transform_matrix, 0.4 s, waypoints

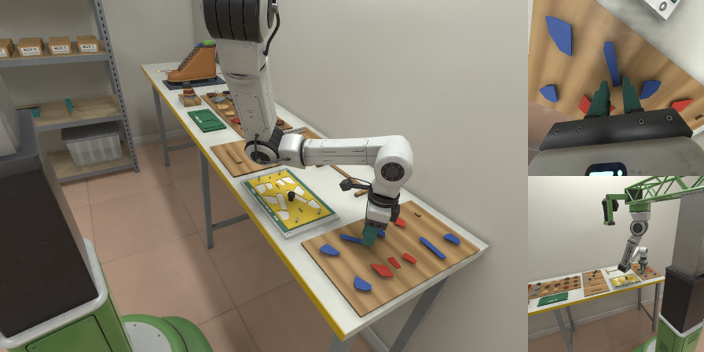R 581 -234 892, 0 0 -100, 82 57 0, 25. Base. Camera 20 -512 1450, 50 66 -57, 82 -57 5
matrix: -0.573 0.820 -0.002 0.581 0.820 0.573 0.002 -0.234 0.002 0.000 -1.000 0.892; gripper: 0.025
base: 0.000 0.000 0.000

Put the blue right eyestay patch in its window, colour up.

matrix: -0.575 0.818 -0.002 0.582 0.818 0.575 0.001 -0.233 0.002 -0.001 -1.000 0.879
